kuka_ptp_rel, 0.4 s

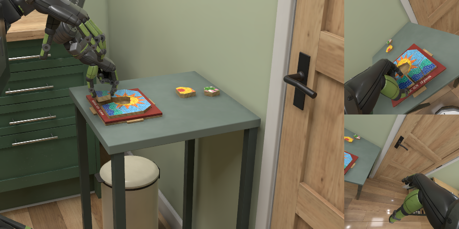R joints 7 105 42 115 -74 94 -146, 335 -361 300, 0 0 -100, 100 0 0, 96, tips 15 -12 123, 21 106 124, 4 106 125, -13 107 122, -28 104 102. L joints 121 16 -114 128 73 -80 124, 385 34 52, 0 0 -100, -98 -20 0, 24, tips 15 -18 125, 15 -72 125, 7 -44 67, -10 -42 60, -22 -41 54. Torso joints 311. Base. Camera 430 -1417 635, 10 90 -41, 99 -10 2

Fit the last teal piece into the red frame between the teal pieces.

L: PTP_REL {A1 -0.01, A2 0.17, A3 -0.07, A4 -0.14, A5 -0.06, A6 0.10, A7 -0.28}
L: GRIP(9.6)
